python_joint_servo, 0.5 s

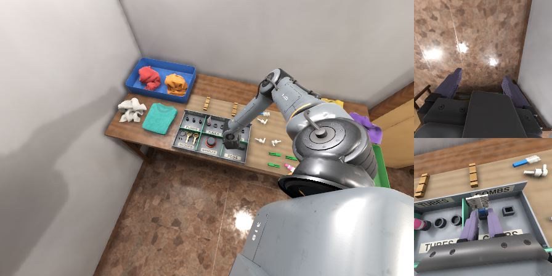R joints 42 59 -109 88 -41 -69 17, 276 -553 53, 19 -73 -66, -97 -25 1, 24. L joints -17 9 12 118 43 -107 39, 300 400 179, 0 0 -100, 100 0 0, 94. Torso joints 619. Base. Camera 190 -54 931, 21 -38 -90, -87 -48 0
right.servo_j([0.734, 1.034, -1.902, 1.543, -0.720, -1.203, 0.299])
right.gripper.move(0.024)
left.servo_j([-0.297, 0.151, 0.206, 2.058, 0.754, -1.865, 0.682])
left.gripper.move(0.094)
torso.move(0.619)
base.move(0.000, 0.000, 0.000)

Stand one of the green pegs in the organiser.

right.servo_j([0.661, 1.064, -1.748, 1.640, -0.912, -1.274, 0.386])
